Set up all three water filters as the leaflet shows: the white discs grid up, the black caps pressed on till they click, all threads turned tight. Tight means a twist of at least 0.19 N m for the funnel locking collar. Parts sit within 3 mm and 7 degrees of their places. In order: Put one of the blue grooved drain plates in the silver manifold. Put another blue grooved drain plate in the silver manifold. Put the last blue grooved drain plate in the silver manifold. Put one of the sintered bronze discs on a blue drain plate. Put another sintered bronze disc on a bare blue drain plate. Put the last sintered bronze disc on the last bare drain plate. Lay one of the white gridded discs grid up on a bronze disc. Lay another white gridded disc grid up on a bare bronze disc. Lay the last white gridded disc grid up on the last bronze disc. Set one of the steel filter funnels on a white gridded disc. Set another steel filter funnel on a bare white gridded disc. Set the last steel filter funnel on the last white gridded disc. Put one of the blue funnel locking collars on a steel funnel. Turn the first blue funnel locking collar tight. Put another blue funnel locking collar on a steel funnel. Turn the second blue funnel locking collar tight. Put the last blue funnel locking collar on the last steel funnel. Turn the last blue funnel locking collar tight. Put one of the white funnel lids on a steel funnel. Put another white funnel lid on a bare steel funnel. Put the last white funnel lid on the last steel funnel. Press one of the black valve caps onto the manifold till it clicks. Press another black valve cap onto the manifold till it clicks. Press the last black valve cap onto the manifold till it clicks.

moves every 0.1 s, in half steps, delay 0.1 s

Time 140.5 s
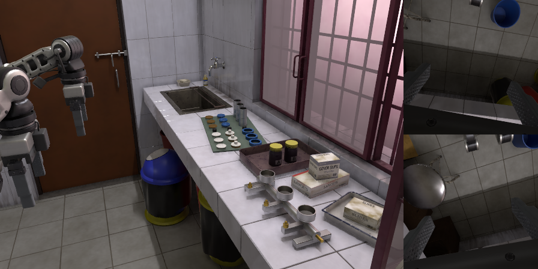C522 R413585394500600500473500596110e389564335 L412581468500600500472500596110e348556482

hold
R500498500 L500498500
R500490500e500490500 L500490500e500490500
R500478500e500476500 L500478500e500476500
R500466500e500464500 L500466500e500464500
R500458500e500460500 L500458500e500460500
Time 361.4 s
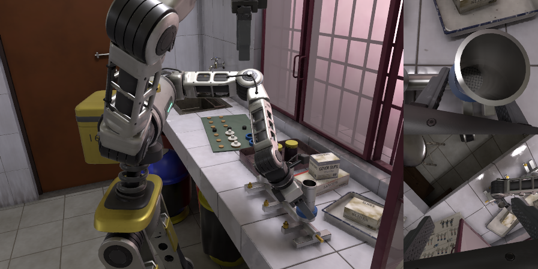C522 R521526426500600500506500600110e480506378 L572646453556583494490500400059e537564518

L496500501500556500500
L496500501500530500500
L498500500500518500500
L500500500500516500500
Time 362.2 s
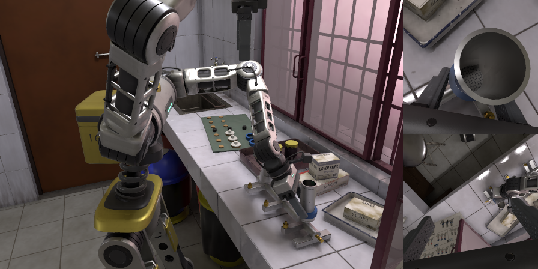C522 R521526425500600500506500600110e480506378 L572646453552582479463500407058e537562525

L500500500500516500500
hold
hold
L500498500502508500510
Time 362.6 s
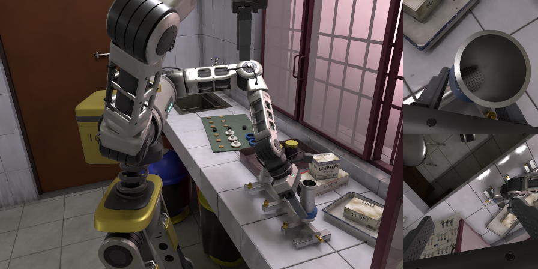C522 R521526425500600500506500600110e480506378 L572646453551582476459499409058e537561526

hold
L498500500
L498502500
hold
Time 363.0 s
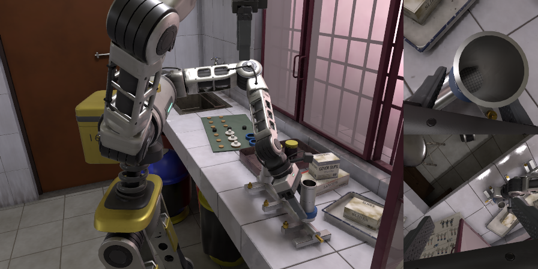C522 R521526426500600500506500600110e480506378 L572646453551583475456500410068e537561526

hold
L494482503
L489460506e496466509
L480432514e490444524
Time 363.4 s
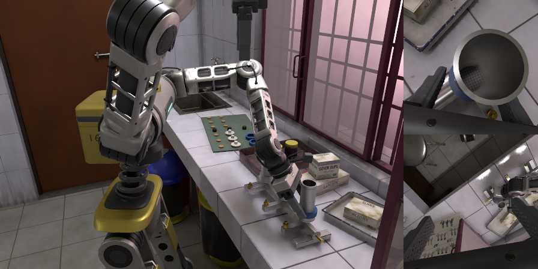C522 R521526426500600500506500600110e480506378 L571642453551583475456500410068e536558527

L473414521e484432536
L472404534e477428549
L472406548e469430563
L474416568e462440578
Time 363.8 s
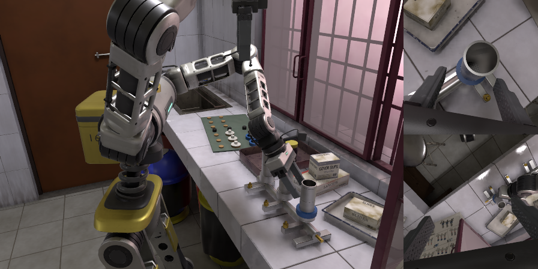C522 R521527425500600500506500600110e480506378 L565623461551582475455500410068e532543537

L478430579500498500500e457452583
L485454574500486500500e463468564
L493472562500472502500e476482535
L497484558500462502500e484486523
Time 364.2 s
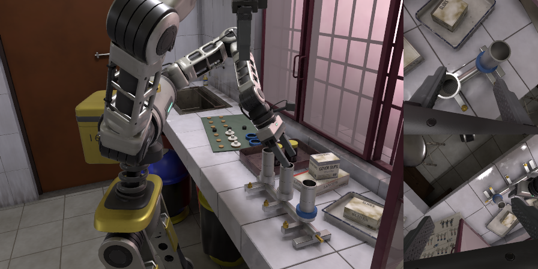C522 R521526426500600500506500600110e480506378 L562613474553582478462500408068e524536551

L497488562500460500500e484488521
L498492576500460500500e480492532
L499494590502462500500e474496544
L499498602502462502500e468502555
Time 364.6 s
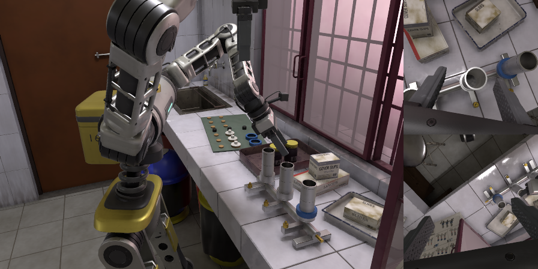C522 R521526425500600500506500600110e480506378 L561610489556582494489499401068e520534558

L498500608500460500500
L497500613500460500500e461532574
L497500613500462500500e458550577
L497502615500462502500e453552572
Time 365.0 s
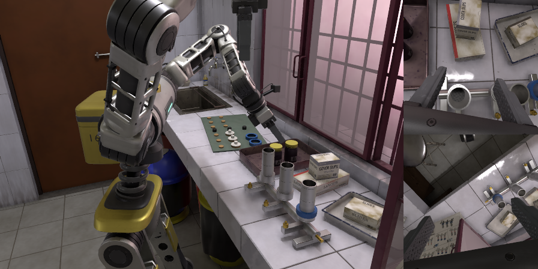C522 R521526426500600500506500600110e480506378 L560610512556582510518499402068e511540574

L497502615502460500500e449544563
L497500613502460500500e448546557
L496500611502460500500
L497500613500462500500
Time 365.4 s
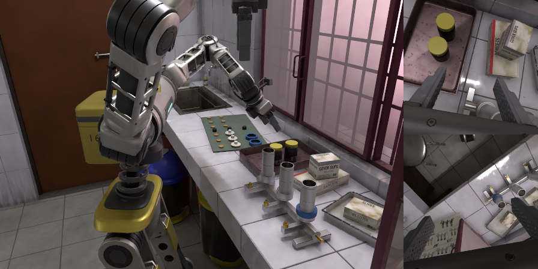C522 R521526425500600500506500600110e480506377 L560610536550583525545500411068e499550586

L497500613500462500500
L494498611502460500500
L494498611502460500500
L494500611500462500500
